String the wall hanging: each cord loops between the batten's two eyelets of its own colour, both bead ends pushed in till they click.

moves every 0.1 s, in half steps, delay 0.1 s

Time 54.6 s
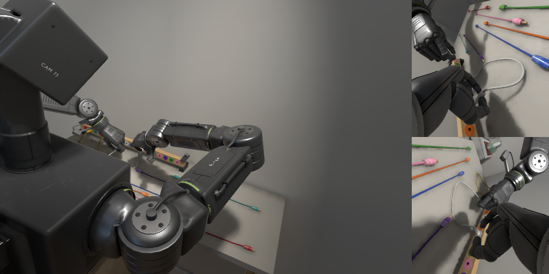C530 R466643453515587547407496537010t514523591i514556591m506536562r492534556l482533550e535580380 L437653465512595531407500536002t515472590i515452591m506463555r492466549l482467545e354586421

Lr499499500
hold
hold
L507500514498500501500
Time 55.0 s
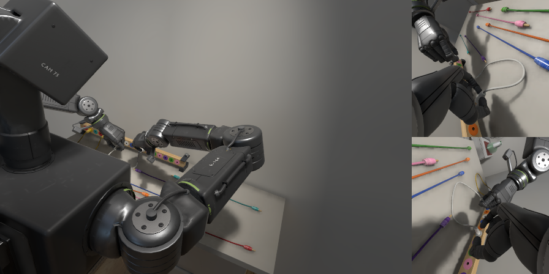C530 R466643453515587547407496537010t514523591i514556591m506536562r492534556l482533550e535580380 L437652465511595530407500536002t515472590i515452592m506463555r491465549l482466544e354586421

L513504531496502501500
L518510538494504502500
L518512534m500500501
L513510519t501496498i501504498
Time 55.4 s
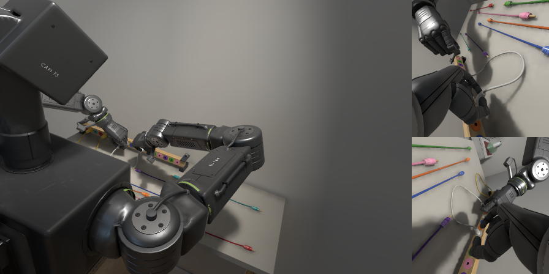C530 R466643453515587547407496537010t514523591i514556591m506536562r492534556l482533550e535580380 L439653470511595528407500537002t515472590i515452592m506463555r491465549l482466544e358587424

L505504509498500501500i501503498
L502500499t500497499
hold
hold
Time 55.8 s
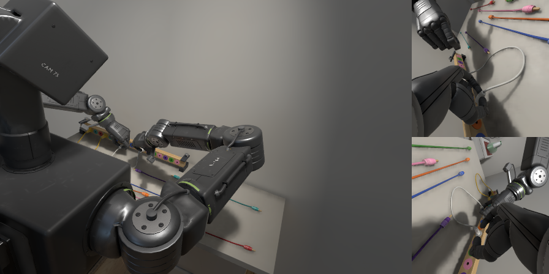C530 R466643453515587547407496537010t514523591i514556591m506536562r492534556l482533550e535580380 L440654472511596526407500538002t515472590i516452591m506463555r491465549l482466544e361589425

L503500501502500499500
L504500505
L505500509502502499500
L505500509
